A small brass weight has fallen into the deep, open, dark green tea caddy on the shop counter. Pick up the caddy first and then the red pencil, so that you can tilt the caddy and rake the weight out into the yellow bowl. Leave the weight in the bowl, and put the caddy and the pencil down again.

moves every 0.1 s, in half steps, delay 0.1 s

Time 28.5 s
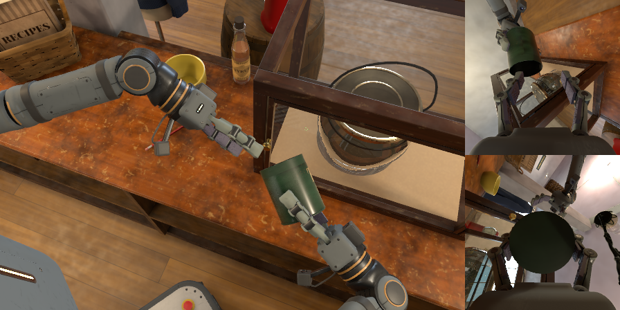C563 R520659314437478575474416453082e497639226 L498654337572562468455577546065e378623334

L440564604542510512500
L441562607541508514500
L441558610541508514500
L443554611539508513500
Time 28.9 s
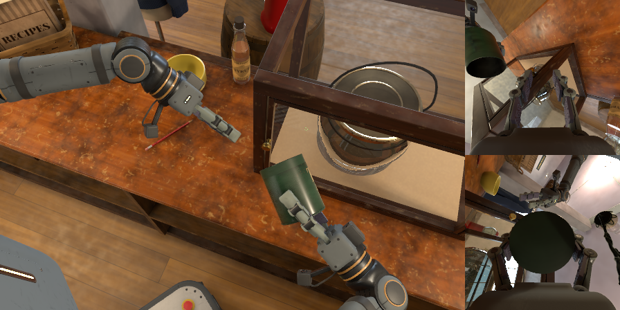C563 R520659314437478575474416453082e497639226 L488665354565573479454560566040e374612342

L442550612540508511500
L441548614539506510500
L440546616539506510500
L438544615538504512500
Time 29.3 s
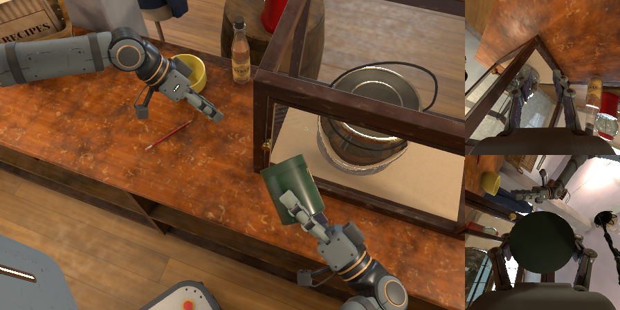C563 R520659314437478575474416453082e497639226 L479674373560580493454541579040e373607345

L438542615539504510500
L438540612539504510500
L437538609537504509500
L439534601535504508500
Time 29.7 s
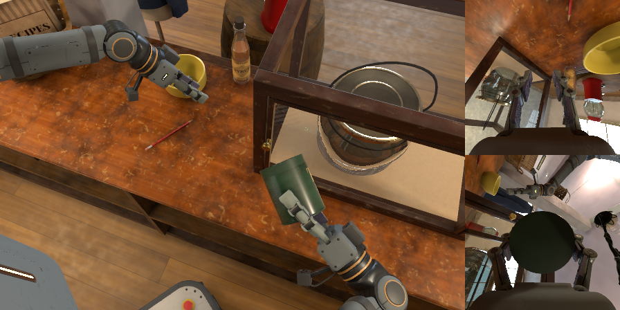C563 R520659314437478575474416453082e497639226 L469682393555583509455520587040e373607345

L448528581529502506500
L461520558523500505500
L478510531514500504500
L490502513
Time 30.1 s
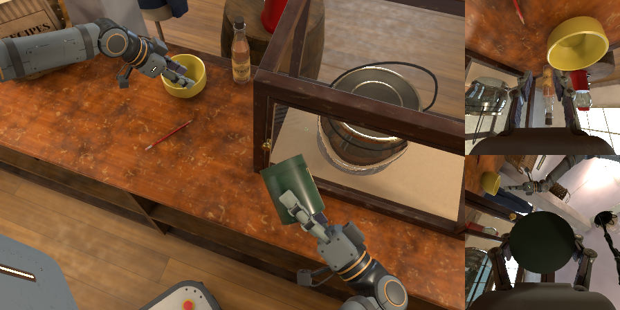C563 R520659314437478575474416453082e497639226 L460687408552582522457503590040e374609345

hold
hold
hold
hold
hold
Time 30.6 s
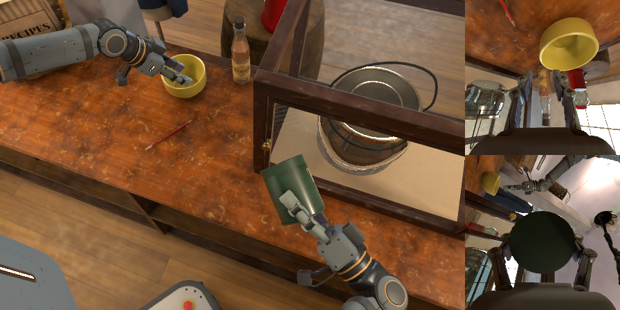C563 R520659314437478575474416453082e497639226 L459688410551582524457500590040e374609344

L501496494
hold
hold
L499496497
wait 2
L501514498
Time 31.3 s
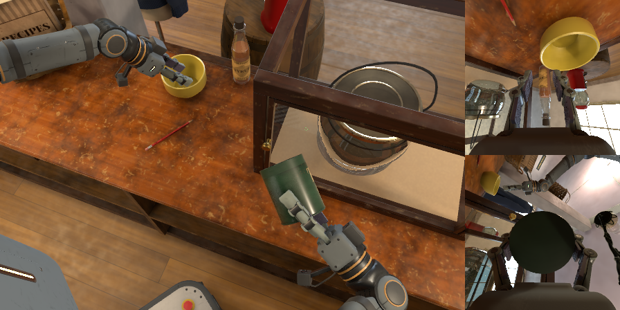C563 R520659314437478575474416453082e497639226 L459688410551582524457500590040e374610344

L504536500
L510564504
L515582507
L514578504
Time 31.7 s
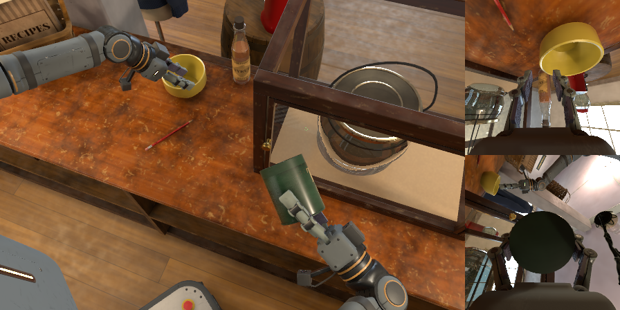C563 R520659314437478575474416453082e497639226 L460695410551582524457500590040e378616342

L513564501
L507536500
hold
hold
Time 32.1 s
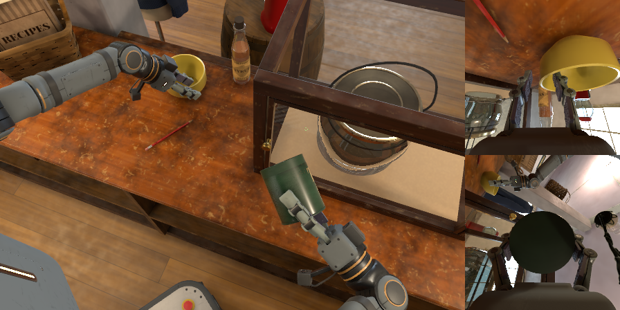C563 R520659314437478575474416453082e497639226 L462705411552582524457501590040e387626338

hold
hold
L499498497502500501460
hold
hold
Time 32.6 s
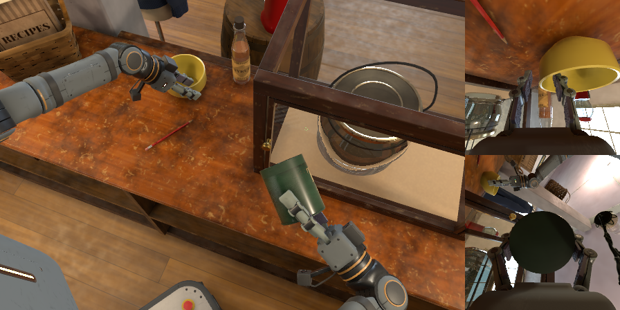C563 R520659314437478575474416453082e497639226 L462705411551582524457500590040e388626337

hold
hold
hold
hold
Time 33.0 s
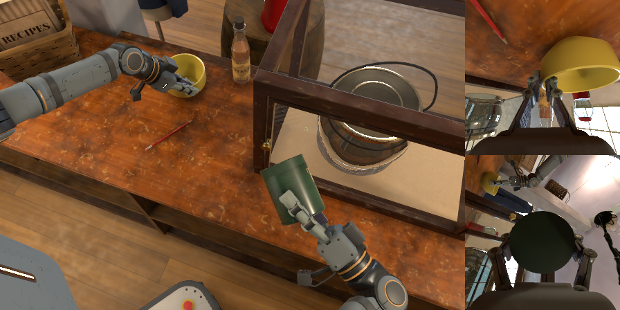C563 R520659314437478575474416453082e497639226 L462705411551582525457500590008e388626337

hold
hold
hold
L499478497
L499458494
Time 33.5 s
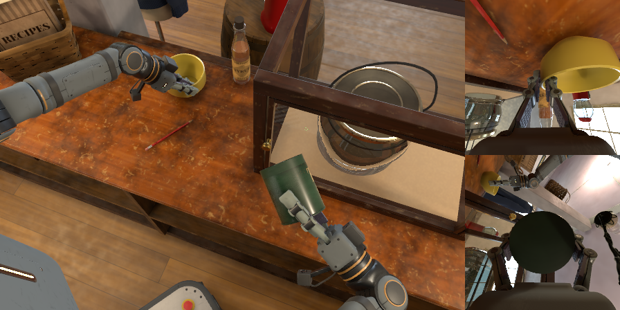C563 R520659314437478575474416453082e497639226 L462705411551583524457500590007e388626337

L501432487503510502500
L504418472504522505500
L514426436503536507500
L523448399500542507500
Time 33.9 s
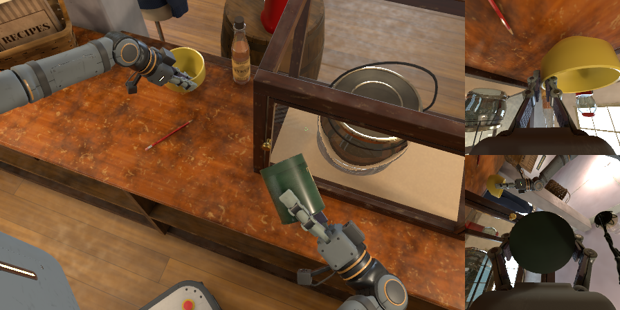C563 R520659315437478574474416453082e497639226 L462696409551583521463499593007e382621340

L529478370499544506500
L530496356495540504500
L528506353493538503500
L525508350494536501500
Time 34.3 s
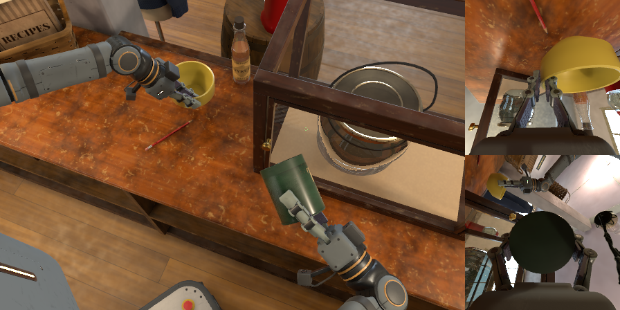C563 R520659314437478575474416453082e497639226 L467693389552585507485501599007e376617339

L521508348494534499500
L518508349494532499500
L517506348495532497500
L514504349495532497500
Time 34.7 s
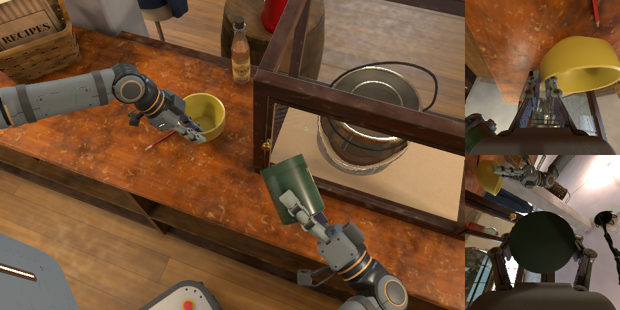C563 R520659314437478575474416453082e497639226 L471695365552585493504505600007e373621332

L514500349496532495500
L517498348496532495500
L521494348497534493500
L529490351497536493500
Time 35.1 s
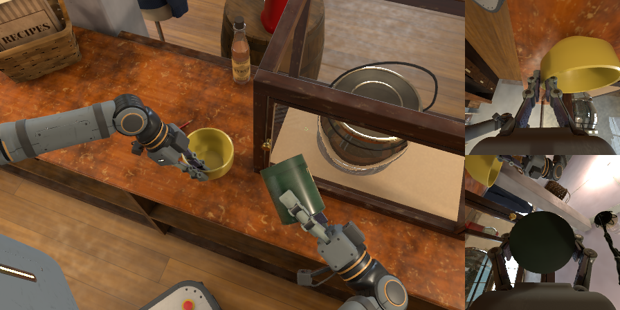C563 R520659314437478575474416453082e497639226 L473697340551584481522508597007e372628320

L544484358496538491500
L561478368497542489500
L587472389500544488500
L607470415503546488500
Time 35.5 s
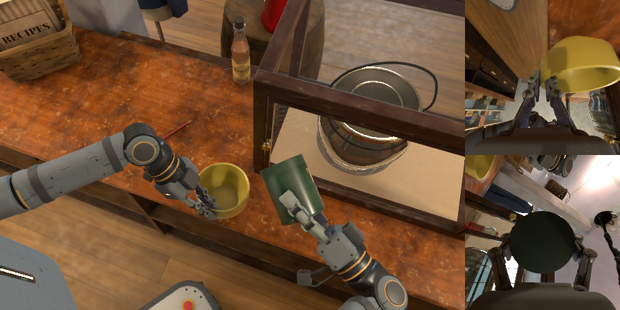C563 R520659314437478575474416453082e497639226 L480695317549581468543509590007e379638300

L618488453509544489500
L614512484512540491500
L580542505515528495500
L543556510514514497500
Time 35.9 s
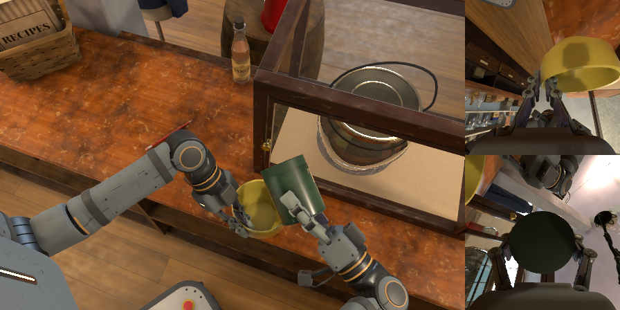C563 R520659314437478575474416453082e497639226 L499695310543581459565504576007e404645288

L511554509
L500540504
L497522501
L498512499504500498532
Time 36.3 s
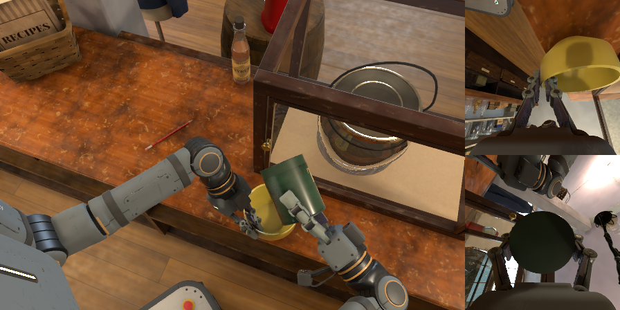C563 R520659314437478575474416453082e497639226 L502704311541582461567501574007e411646288

hold
hold
hold
hold
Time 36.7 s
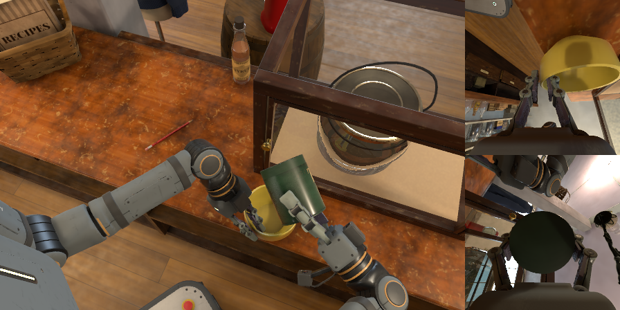C563 R520659314437478575474416453082e497639226 L503705311542582462568500574020e412646288

hold
hold
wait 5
L500498500
L499498502
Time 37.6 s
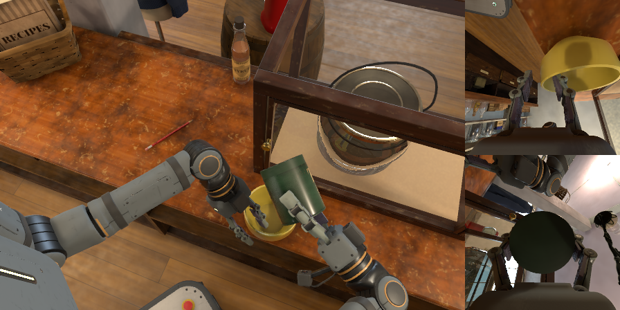C563 R520659314437478575474416453082e497639226 L502705311542582462567499574040e411646288

hold
hold
hold
L497484501
L493466503500500500486
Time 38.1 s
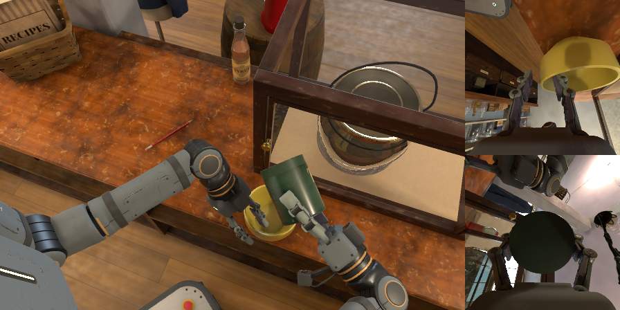C563 R520659314437478575474416453082e497639226 L502705311542582462567499574039e411646288

L491434506501502498500
L486416508505504496500
L486424510514512492500
L483450513525522490500
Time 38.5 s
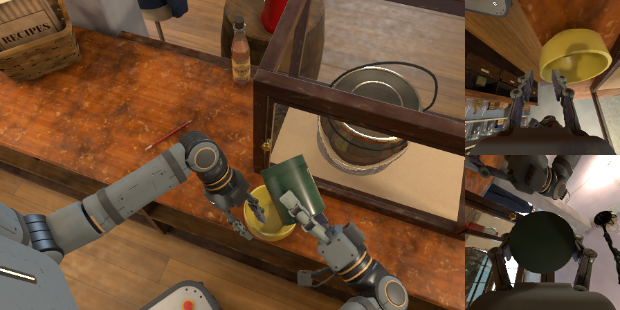C563 R520659314437478574474416453082e497639226 L502697313543583463568498573032e409646288

L473478521532528490500
L462494531535532489500
L448504543537532493500
L438506551537532493500
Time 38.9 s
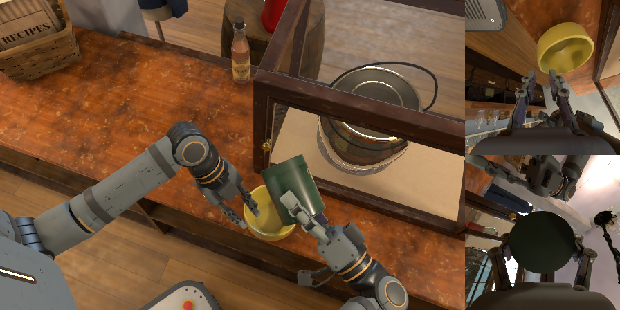C563 R520659314437478575474416453082e497639226 L498691316543585471577483562026e405646288

L431508558538530495500
L428508559539530498500
L427508561539530501500
L428508559539532501500
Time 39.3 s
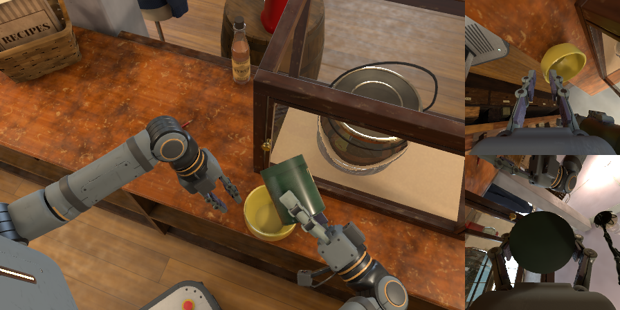C563 R520659314437478575474416453082e497639226 L487692325541589482585469542026e393643294

L429508557539532501500
L433508555539530501500
L436508554539530501500
L438508554539530501500
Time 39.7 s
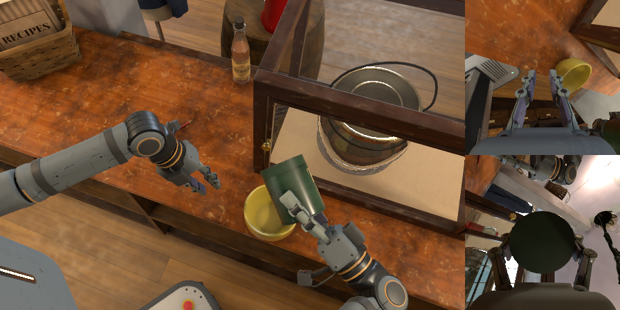C563 R520659314437478575474416453082e497638226 L475694335539592495591463518026e380637303

L441506553539530501500
L442506551539530501500
L445506551538532503500
L445508551538532503500
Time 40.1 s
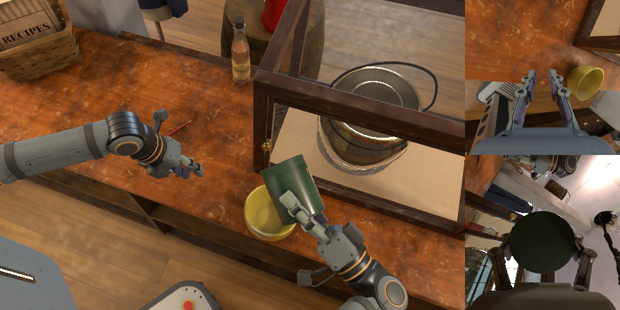C563 R520659314437478575474416453082e497638226 L466695344539592509592462493026e368628312

L445508551537534504500
L445510551537534504500
L445508551536534506500
L447510552535534505500
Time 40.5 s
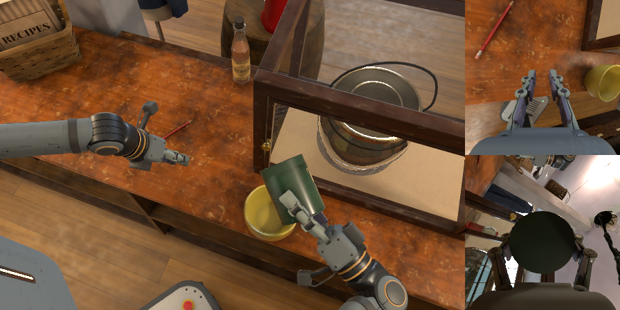C563 R520659314437478575474416453082e497638226 L457697353540589521589468468025e361616321

L448508553534536507500
L447510554532538506500
L450510554531538507500
L450510554531538507500
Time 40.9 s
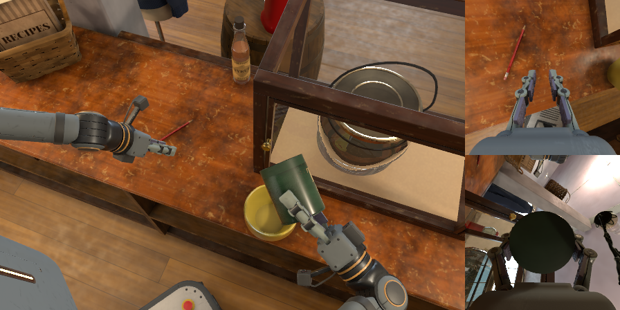C563 R520659314437478575474416453082e497638226 L448699362542586529581479445026e358605331

L453510553528538508500
L455510550525536509500
L463508541521530508500
L472504530515522507500
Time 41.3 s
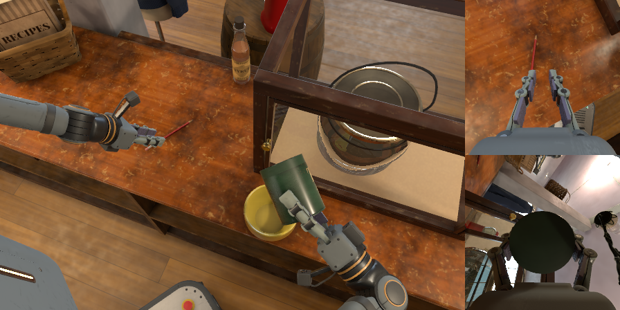C563 R520659314437478575474416453082e497638226 L440701372546583533567492426026e359596338

L483500516510514504500
hold
hold
hold
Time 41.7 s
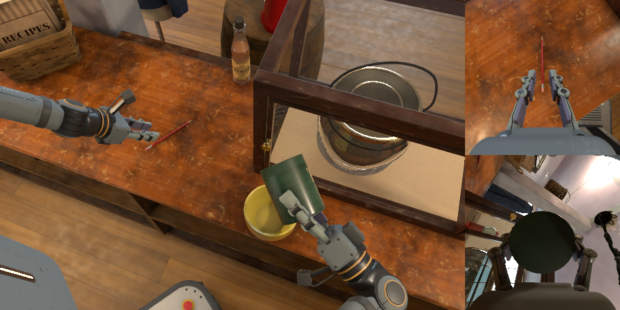C563 R520659314437478575474416453082e497638226 L437702376547582533559499419026e360594340

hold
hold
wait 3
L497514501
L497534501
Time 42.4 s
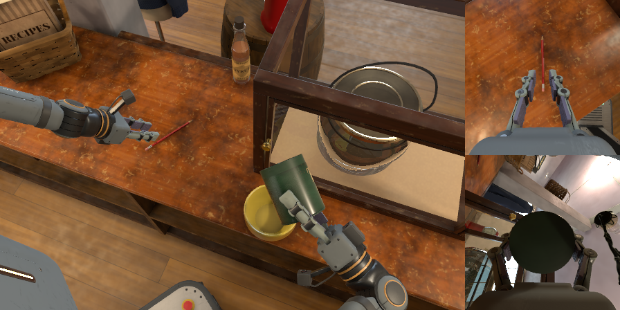C563 R520659314437478575474416453082e497638226 L437702376547582534559500419026e360594340

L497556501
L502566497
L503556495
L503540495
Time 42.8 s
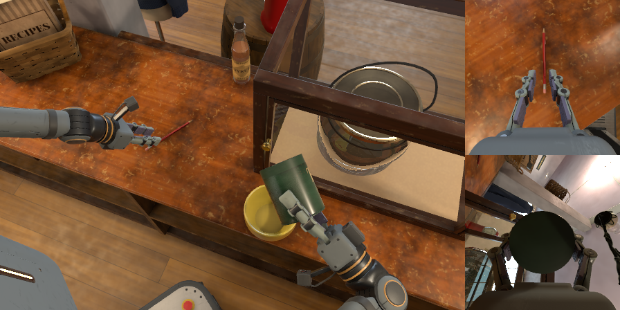C563 R520659314437478575474416453082e497639226 L436712377547582534559499419026e358607328

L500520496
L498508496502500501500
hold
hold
